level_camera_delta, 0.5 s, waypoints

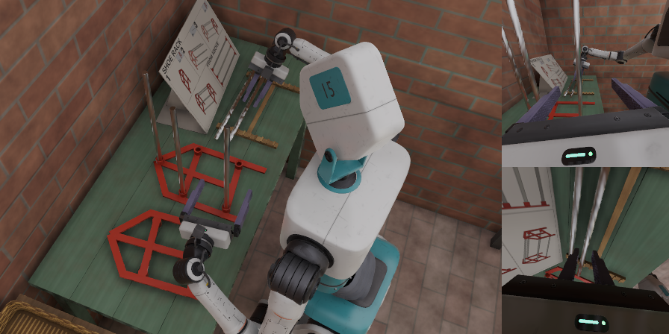R 61 1352 1215, -39 89 -25, 90 31 -30, 32. L -17 1188 738, 31 7 95, 94 -13 -30, 128. Base. Camera 1424, 4 82 57, 100 -5 0

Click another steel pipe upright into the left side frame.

R501504509499507496500 L500500500 B500500500
